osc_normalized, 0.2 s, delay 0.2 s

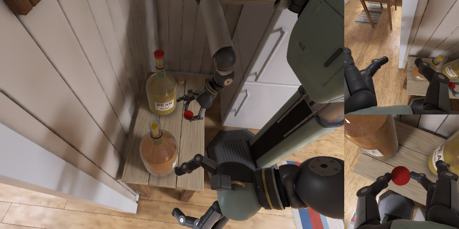R 490 -20 205, 52 14 -84, 27 -96 0, 39, tips 0 -31 144, 23 80 145, 0 25 146, -23 88 140. L 587 348 506, 81 -14 -57, -17 -99 0, 60, tips 0 40 145, 23 -102 129, 0 -38 146, -23 -103 129. Base. Camera 612 402 888, -5 -53 -85, -100 10 0

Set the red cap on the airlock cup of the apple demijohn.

[0.107, 0.128, 0.248, 0.003, -0.001, 0.134, 0.61, 0.000, 0.000, 0.000, 0.000, 0.000, 0.000, 0.000, 0.000, 0.000, 0.000, 0.000, 0.000, 0.000, 0.000, 0.000, 0.000, 0.000, 0.000, 0.03, 0.000, 0.000, 0.000, 0.000, 0.000, 0.000, 0.000, 0.000, 0.000, 0.000, 0.000, 0.000, 0.000, 0.000, 0.000]
